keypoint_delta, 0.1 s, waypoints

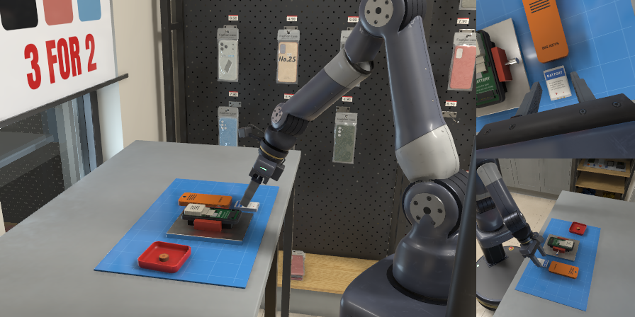R 25 482 1122, -43 90 8, 20 1 98, 53. Camera 518, 0 32 95, 100 0 0

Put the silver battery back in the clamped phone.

R498512499499499503500498503
